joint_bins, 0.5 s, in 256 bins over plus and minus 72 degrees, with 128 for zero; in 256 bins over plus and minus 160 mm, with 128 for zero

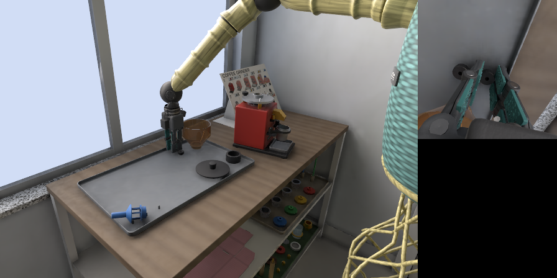R joints 100 21 28 72 -52 -41 -40, 869 -269 809, 0 -1 -100, 93 -38 1, 22. Torso joints 787. Base. Camera 301 628 1327, 38 -83 -42, -91 -42 1

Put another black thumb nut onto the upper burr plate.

131 129 127 130 128 127 128 28 128 128 128 128
